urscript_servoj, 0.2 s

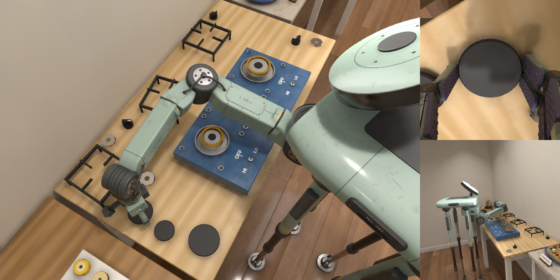R joints -19 106 -90 94 -74 89 29, 432 493 18, 0 0 -100, 99 -11 0, 79. Torso joints 604. Base. Camera 59 518 983, 38 -32 -87, -65 -76 0
servoj([-0.3385, 1.8452, -1.5672, 1.6358, -1.2990, 1.5566, 0.5098])
rq_move(87)
set_torso([0.604])
set_base([0.000, 0.000, 0.0000])

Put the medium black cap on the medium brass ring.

servoj([-0.3359, 1.8518, -1.5602, 1.6340, -1.2923, 1.5632, 0.5071])
rq_move(100)
